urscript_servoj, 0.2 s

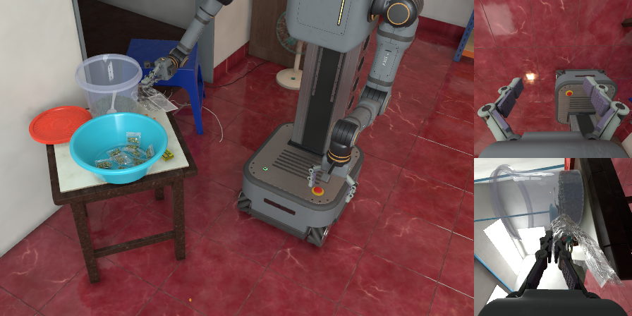R joints -47 52 65 -144 -67 -58, 306 -565 580, 100 8 3, 1 15 -99, 1. L joints 1 0 106 0 -107 0, 422 216 534, 0 0 -100, 0 -100 0, 106. Torso joints 471. Camera 1461 429 1538, -67 -34 -66, -50 86 6
servoj([-0.8131, 0.9154, 1.1330, -2.5159, -1.1767, -1.0115]) # right
rq_move(251) # right
servoj([0.0184, 0.0013, 1.8502, 0.0006, -1.8693, -0.0003]) # left
rq_move(0) # left
set_torso([0.471])

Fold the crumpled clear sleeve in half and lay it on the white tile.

servoj([-0.7211, 0.8594, 1.0340, -2.5958, -1.2038, -0.8054]) # right
rq_move(254) # right
